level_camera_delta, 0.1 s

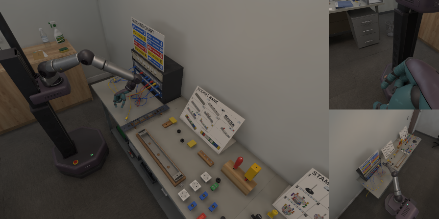R -314 896 937, -8 79 -60, -99 0 13, 14, tips 15 26 124, 15 68 125, 7 43 74, -10 40 66, -21 40 59. Base. Camera 1842, 2 70 71, 100 -2 0

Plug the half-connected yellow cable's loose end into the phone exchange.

R506551534500500500500t500500500i500500500m500500500l499500499 B500500500
